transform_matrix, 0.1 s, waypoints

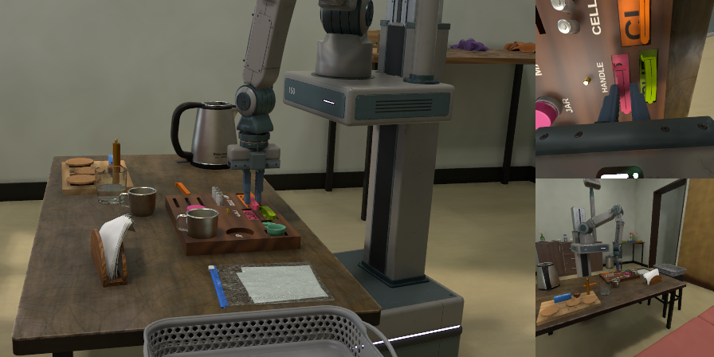R 382 180 69, -1 0 -100, -99 16 1, 14. Base. Camera 985 1555 512, -41 -88 -26, -91 41 4
matrix: -0.159 -0.987 -0.005 0.382 -0.987 0.159 0.001 0.180 0.000 0.005 -1.000 0.069; gripper: 0.014
base: 0.000 0.000 0.000

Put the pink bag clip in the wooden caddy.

matrix: -0.152 -0.988 -0.002 0.384 -0.988 0.152 0.003 0.179 -0.002 0.003 -1.000 0.055; gripper: 0.010
